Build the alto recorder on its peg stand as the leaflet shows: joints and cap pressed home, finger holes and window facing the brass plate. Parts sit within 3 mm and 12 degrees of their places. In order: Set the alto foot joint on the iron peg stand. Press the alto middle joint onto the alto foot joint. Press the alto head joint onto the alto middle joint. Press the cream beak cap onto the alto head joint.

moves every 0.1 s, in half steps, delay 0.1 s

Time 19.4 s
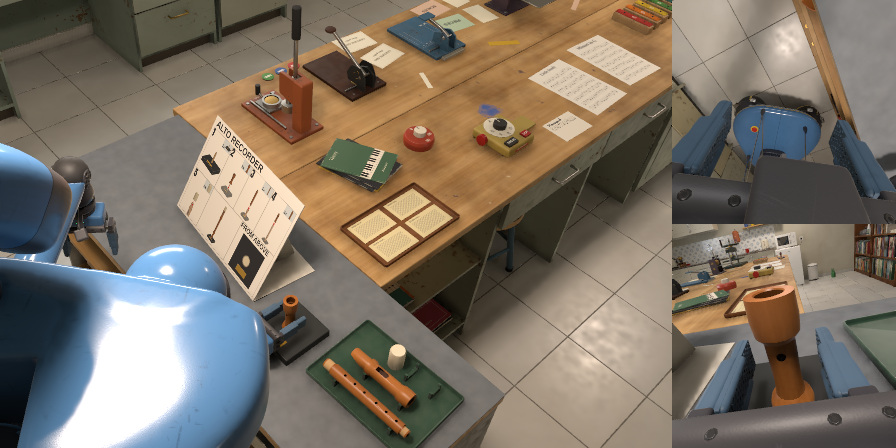C545 R491835502574504567567500426058e453789395 L373802515500600500600500510094e359761438

hold
R482500484
R467498467
R465494461508506504500
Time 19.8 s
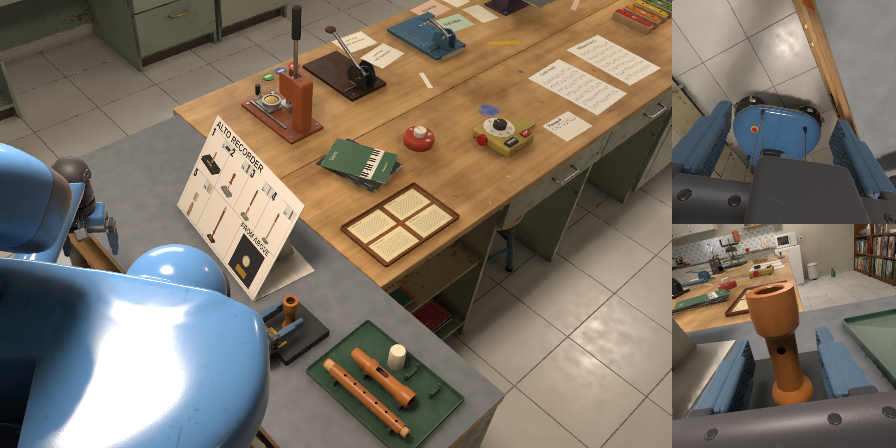C545 R488835500574504567567500426058e453789394 L373802515500600500600500510094e359761438

R471492461516514508500
R483490466520520511500
R497488470524522513500
R505488474526524513500
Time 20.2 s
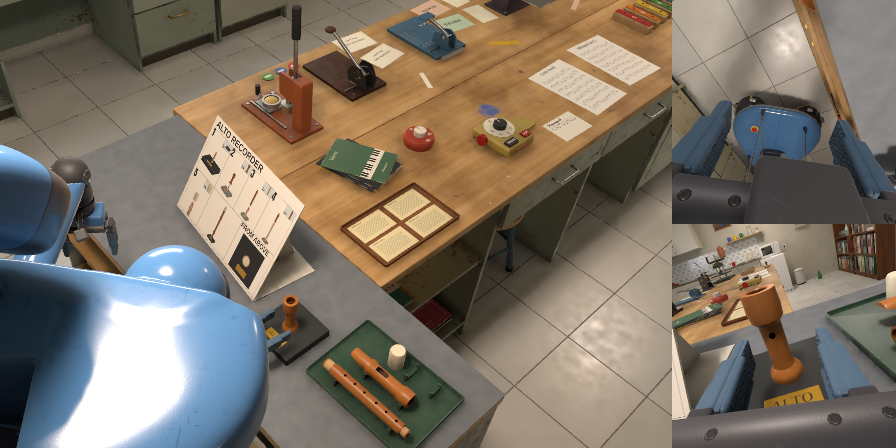C545 R483833491581502559558514420058e452790391 L373802515500600500600500510094e359761438

R507488476526524513494
R509488474526526511500
R509488474526526511500
R509488474526524511500
